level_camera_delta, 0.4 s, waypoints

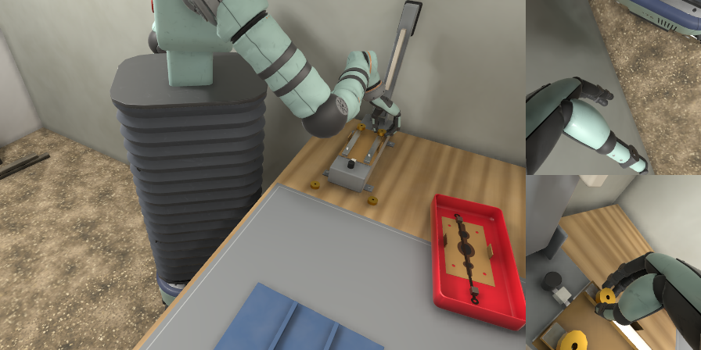R 359 526 845, -1 100 2, 92 1 -39, 17, tips 13 24 104, 20 54 105, 5 53 105. L -320 866 1253, -72 67 18, -69 -71 -12, 81, tips 13 10 103, 18 -89 104, 3 -89 105. Base. Camera 1366, 2 64 77, 100 -3 0

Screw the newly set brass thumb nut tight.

R499501500497528500485t502514496i498492498m500494498 L500500500 B500500500
